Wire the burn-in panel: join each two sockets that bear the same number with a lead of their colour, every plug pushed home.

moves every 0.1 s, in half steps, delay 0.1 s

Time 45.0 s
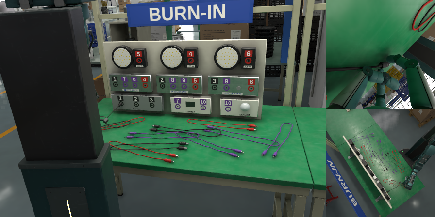C523 R392668562503570429503429430037t500530607i522513652m478513652e408600529

Ri478487487m522487487
Ri479488485m521488485
Ri479488485m521488485
hold
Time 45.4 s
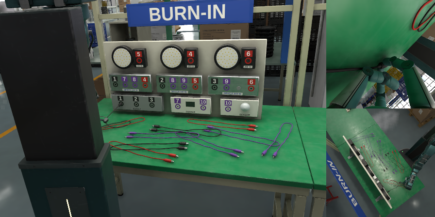C523 R392668562503570429503429430023t500530607i513507649m487507649e408600529

hold
hold
Rt500500499
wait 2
R500488500
R500472500
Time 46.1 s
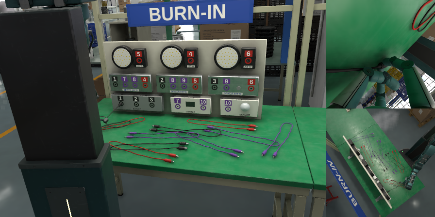C523 R392668562503570429503429430023t500530606i512507649m487507649e408600529

R498450499
R498438499
R500456500500500500500
hold
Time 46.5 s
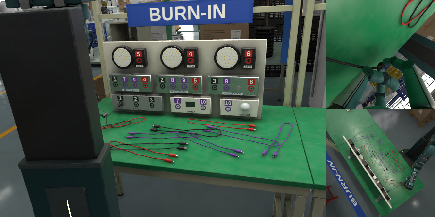C523 R391657562503571430503429429023t500530606i512507649m487507649e408602527

hold
hold
hold
hold
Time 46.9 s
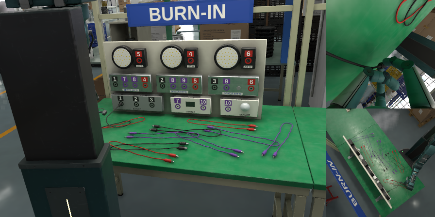C523 R391657562503571429503429430023t500530606i512507649m487507649e408601527

R500494500
R500482500e500484500
R500466500e500466500
R500456500e500456500
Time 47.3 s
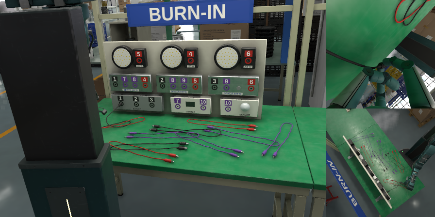C523 R391654562503571429503429430023t500530606i512507649m487507649e408598527

R500456500e500458500
R500464500e500460500
R500480500e500474500
hold
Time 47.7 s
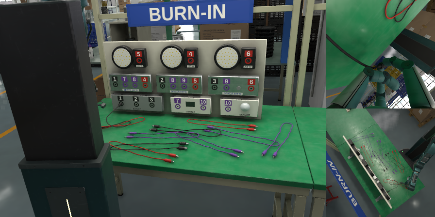C523 R391646562503571429503429429023t500530606i512507649m487507649e408592527

hold
hold
hold
R501490506499514502500
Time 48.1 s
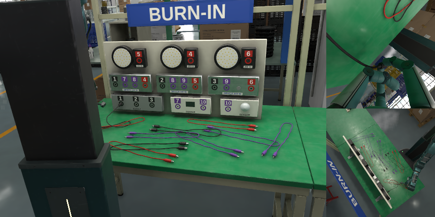C523 R391646562503570429503429430023t500530606i512507649m487507649e408590527

R499482514496532502500
R498474522493548502500
R498472524493558502500
R498470524492562504500
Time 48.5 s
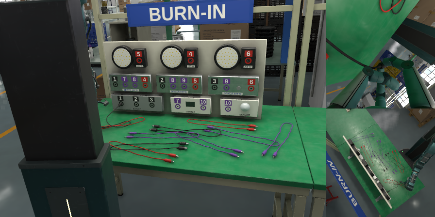C523 R391642565488569428490427432023t500530606i512507649m487507649e410589530

R497468523493562505500
R498468522493562505500
R497470520495560506500
R495470519494560508500
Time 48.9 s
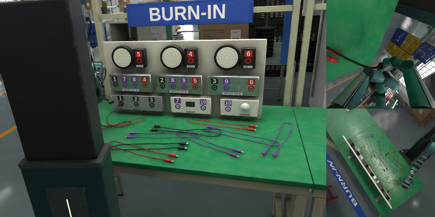C523 R389636570455564438464424447023t500530606i512507649m487507649e416589531

R493470518495562509500
R493470518497562507500
R493470518497562507500
R491470518498562509500
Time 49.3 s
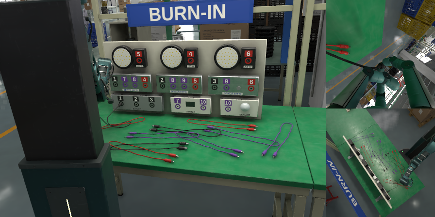C523 R387628576426559467448419472023t500530606i512507649m487507649e421594524

R489470517500562510500
R489470517500562510500
R489470517501562508500
R486470517504562508500
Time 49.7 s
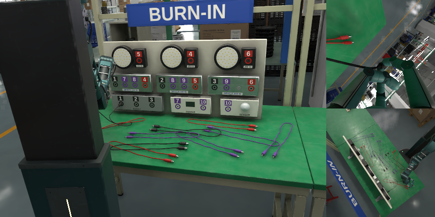C523 R385622581416554504446416497023t500530606i512507649m487507649e422598514

R485470516504562508500
R486472517504562508500
R488474521504562508500
R494476523501562506500
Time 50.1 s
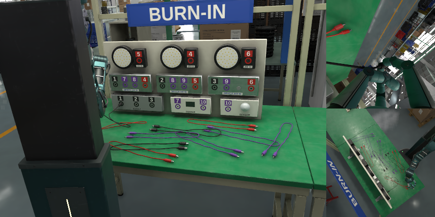C523 R382616585424549543454413518023t500530606i512507649m487507649e420602503

R505480529497562503500
R517488539496562502500
R529498547490562502500
R544506553485560503500
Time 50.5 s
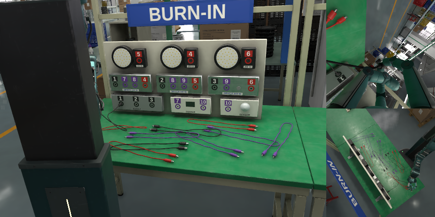C523 R384612592446548569466413535023t500530606i512507649m487507649e418602502

R558512559479558504500
R565516563477558507500
R568516565477558510500
R569516568480558512500
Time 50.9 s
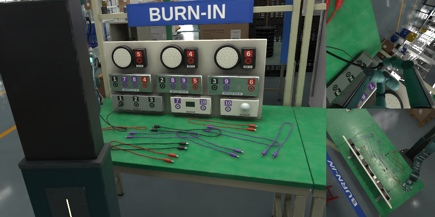C523 R398615606481559578493419559023t500530606i512507649m487507649e416598516

R566516568482558513500
R560514569484550513500
R550510568488538511500
R536506560494524508500
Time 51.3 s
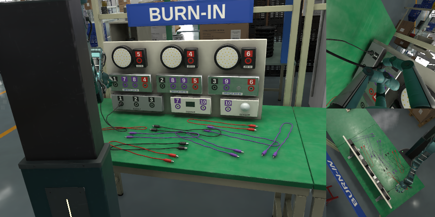C523 R410618619503567574522427565023t500530606i512507649m487507649e417592527

R524502550497512503500
R514500534
R507498521
R504498508
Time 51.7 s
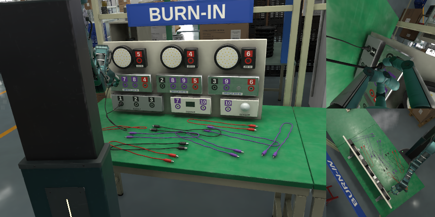C523 R416619630509570571532430564023t500530606i512507649m487507649e419585536

hold
R500500500
hold
hold
R496508505500502500500
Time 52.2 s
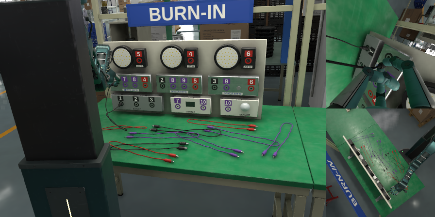C523 R417619631509570571531430564023t500530606i512507649m487507649e419584537

R492516509503506500500
R490518512503506500500
R491518511503504500500
R495512509503504500500
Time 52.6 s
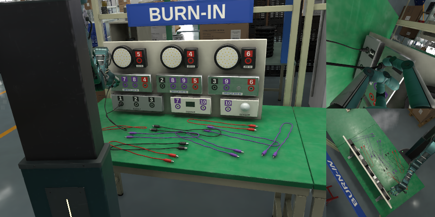C523 R415623633511568572534429562023t500530606i512507649m487507649e418584538

R496508505
R498502506
R501500506
R502500507
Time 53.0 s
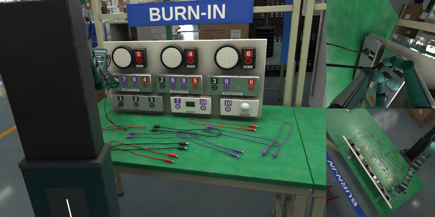C523 R415624634512568572534429561023t500530606i512507649m487507649e417583539

R502500507
R502500507
R504500508
R504500508
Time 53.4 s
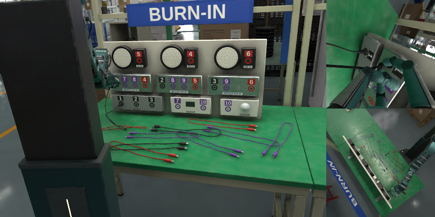C523 R415624636512568572534429561023t500530606i512507649m487507649e418582539

R502498507
R502500507
hold
hold
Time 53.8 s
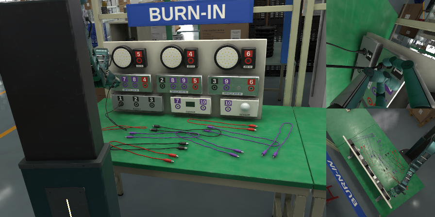C523 R415624637512568572534429561023t500530606i512507649m487507649e418581541

R502500504
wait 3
R502500507
R504500508
R504500508
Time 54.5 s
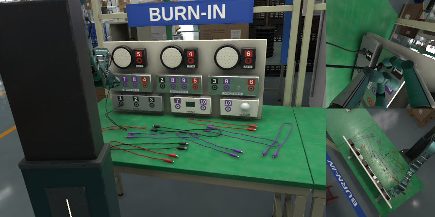C523 R415624637512568572534429561023t500530606i512507649m487507649e418581541

hold
hold
R504500508
hold
hold
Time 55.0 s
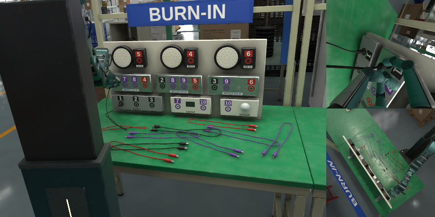C523 R416624638512568572534429561023t500530606i512507649m487507649e418580542

hold
hold
R502502507504500498500
R504502508505498497500
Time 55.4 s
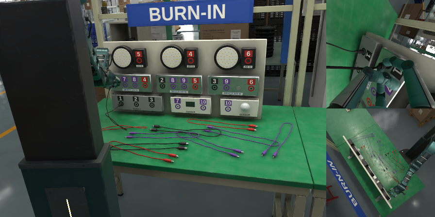C523 R416624638512568572534429561023t500530606i512507649m487507649e418580542

R504502514504498498500
R505502519
R507500523
R509500527
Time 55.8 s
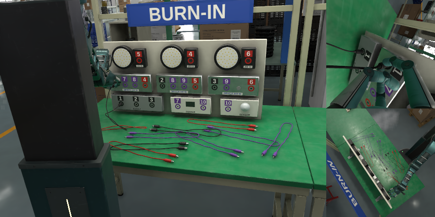C523 R416624638512566574533427560023t500530606i512507649m487507649e418581541

R509502530
R509502527t500500501
hold
hold
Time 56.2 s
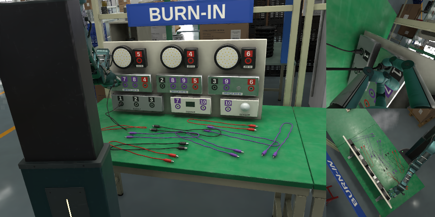C523 R416624640512567574533427560023t500530606i512507648m487507648e418579543

hold
R505502517
R501500508
R500500503
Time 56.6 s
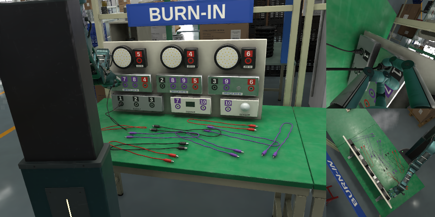C523 R416624640512566574533427560023t500530607i512507648m487507648e418579543

R498500499
R498500499
R498500499
hold
hold
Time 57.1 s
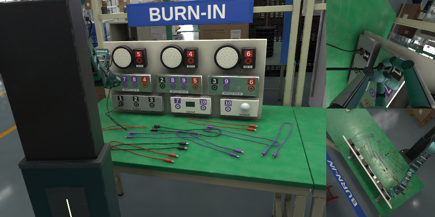C523 R416624639512566574533427560023t500530607i512507649m487507649e418581541

hold
R498502499
R497502497
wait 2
Rt500500499i496498496m505497496
Ri511506498m490506498
Rm489506498
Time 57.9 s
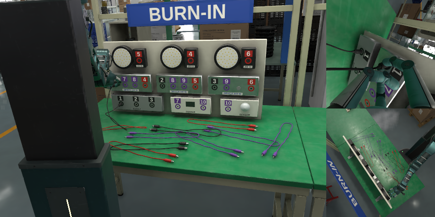C523 R416624639512566574533427560024t500530606i513508648m486508649e418581541

Ri511506497m489506497
Rt500500501i508504502m492505501
Ri502501505m498501504
Ri497499504m503498504
